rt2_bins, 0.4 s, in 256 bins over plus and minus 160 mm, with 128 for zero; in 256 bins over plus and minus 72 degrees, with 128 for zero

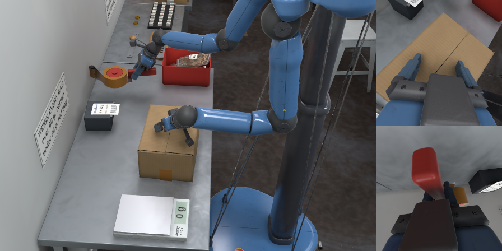R 615 -354 897, 55 11 -83, -19 98 1, 26. L 416 74 963, 33 -62 -71, -88 -48 0, 90. Base. Camera 289 1438 2112, 3 -77 -64, -100 -6 2

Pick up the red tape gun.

0 126 121 135 121 125 135 255 128 128 128 128 128 128 12 128 128 128
